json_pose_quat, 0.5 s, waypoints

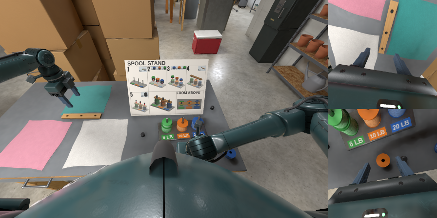R 310 -101 869, 35 0 -94, 0 -100 0, 72. L 525 435 955, -1 -1 -100, 100 1 -1, 67. Base. Head 0 50. Camera 106 0 1388, 64 0 -77, 0 -100 0
{"right": {"position": [0.310, -0.101, 0.869], "rotation": [0.001, -0.984, -0.002, -0.177], "gripper": 0.072}, "left": {"position": [0.525, 0.435, 0.955], "rotation": [0.001, -0.703, -0.711, 0.006], "gripper": 0.067}, "base": [0.000, 0.000, 0.000], "head": [0.000, 0.879]}

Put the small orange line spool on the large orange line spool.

{"right": {"position": [0.312, -0.102, 0.815], "gripper": 0.069}, "head": [0.000, 0.876]}
